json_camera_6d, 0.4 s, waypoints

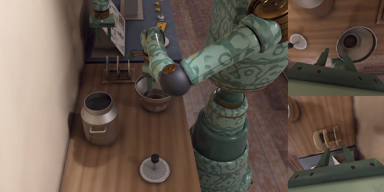R -189 -271 1394, -1 73 68, -100 1 -2, 39. L 31 -51 1190, 0 73 68, 28 -65 71, 45. Base. Camera 987, 0 -73 -68
{"right": {"position": [-0.189, -0.271, 1.394], "rotation": [0.016, 0.679, -0.734, -1.000, 0.007, -0.016], "gripper": 0.039}, "left": {"position": [0.031, -0.051, 1.190], "rotation": [-0.960, -0.193, 0.202, 0.279, -0.650, 0.706], "gripper": 0.045}, "base": [0.000, 0.000, 0.000]}

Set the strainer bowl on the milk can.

{"right": {"position": [-0.189, -0.222, 1.440], "rotation": [0.016, 0.678, -0.735, -1.000, 0.007, -0.016], "gripper": 0.039}, "left": {"position": [0.031, -0.001, 1.236], "rotation": [-0.960, -0.193, 0.202, 0.280, -0.650, 0.706], "gripper": 0.045}, "base": [0.000, 0.000, 0.000]}
